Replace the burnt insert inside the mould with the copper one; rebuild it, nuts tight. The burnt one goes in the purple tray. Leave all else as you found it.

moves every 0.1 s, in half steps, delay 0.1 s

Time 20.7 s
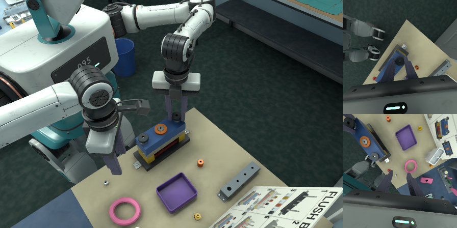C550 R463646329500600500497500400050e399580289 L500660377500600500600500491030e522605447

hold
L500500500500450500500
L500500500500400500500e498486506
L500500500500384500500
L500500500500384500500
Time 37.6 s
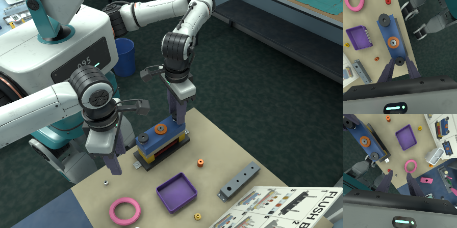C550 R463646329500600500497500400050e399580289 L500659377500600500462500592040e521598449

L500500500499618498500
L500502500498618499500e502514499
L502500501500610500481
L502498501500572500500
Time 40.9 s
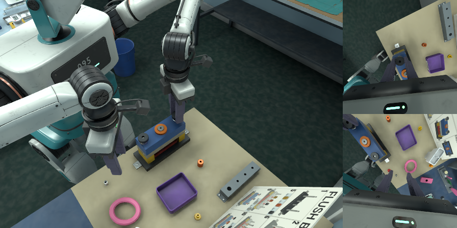C550 R463646329500600500497500400050e399580289 L500658377499600500552500415031e514580450

L502500501500430500500
hold
hold
hold
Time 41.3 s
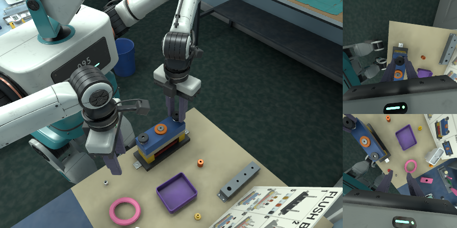C550 R463646329500600500497500400050e399580289 L501658377499600500582500443041e512577450

hold
hold
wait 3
L498500501
hold
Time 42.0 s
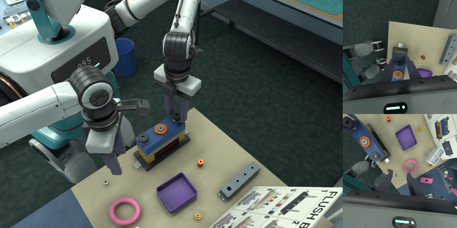C550 R463646329500600500497500400050e399580289 L500658377499600500582500443041e512577450

hold
hold
L500500500500546500500e504504499
L500500500500596500500
L500500500500614500500
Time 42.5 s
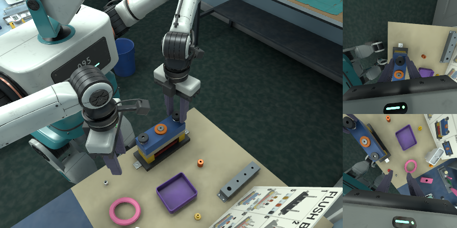C550 R463646329500600500497500400050e399580289 L500658377499600500574500432041e512578450

L500502500500614500500e512524502
L500500500500614500500
L500500500500614500500
L502500501500614500500e511522499
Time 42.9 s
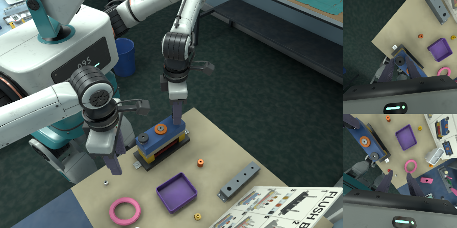C550 R463646329500600500497500400050e399580289 L500658377500600500496500400041e515583450

L500500500500614500500
L500500500501614498500
L500502500501614498500e509520498
L500500500500614500500
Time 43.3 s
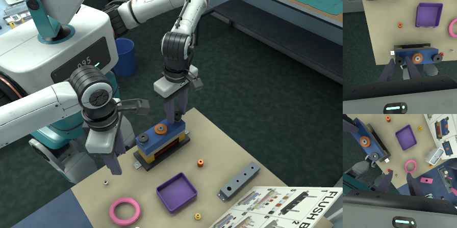C550 R463646329500600500497500400050e399580289 L500658377500600500422500438041e518589450

L500500500500614500500
L500500500500614500500e506518500
L500500500500614500500
L500500500500614500500
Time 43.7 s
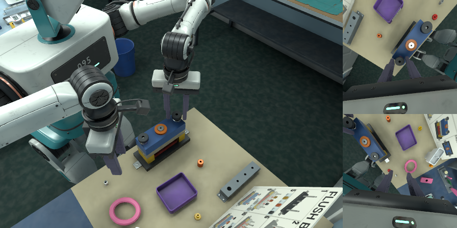C550 R463646329500600500497500400050e399580289 L500659377500600500402500519041e520593450

L500500500500614500500e505518497
L500500500500614500500
L500500500501614498500e503512497
L500500500501614498500
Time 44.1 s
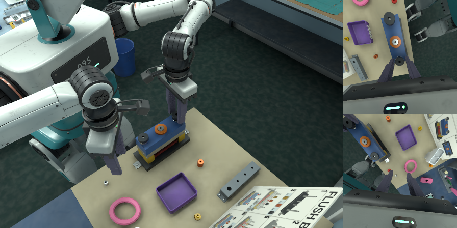C550 R463646329500600500497500400050e399580289 L500658377500600500451500587041e521598449

L500500500500614500500
L500502500500614500500e504518499
L500500500500614500500
L500500500500614500500e502512499
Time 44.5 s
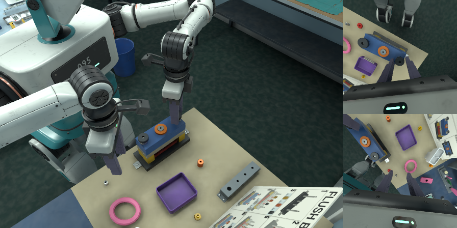C550 R463646329500600500497500400050e399580289 L500659377500600500544500590041e522602448

L501500498500606500481
L500500500500570500500
L500500500500530500500
hold
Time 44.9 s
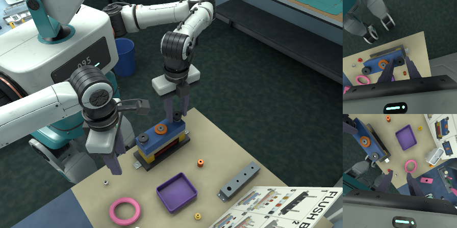C550 R463646329500600500497500400050e399580289 L500658377500600500588500548041e522604448

hold
hold
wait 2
L500500500500452500500e499490504
L500500500500404500500
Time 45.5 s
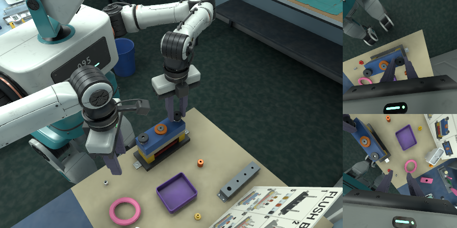C550 R463646329500600500497500400050e399580289 L500658377500600500589500545030e522604448

L500500500500386500500
L500500500500384500500e496482505
L500500500500384500500
L500500500500386500500
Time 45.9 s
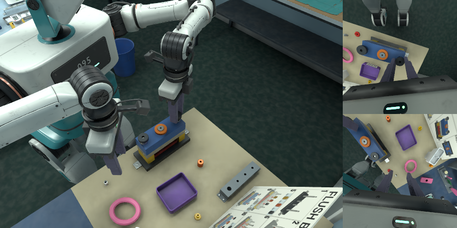C550 R463646329500600500497500400050e399580289 L500658377500600500531500595030e521601448

L500500500498386499500e496482505
L500500500500386500500
L499500502500384500500e494480505
L499500502500384500500
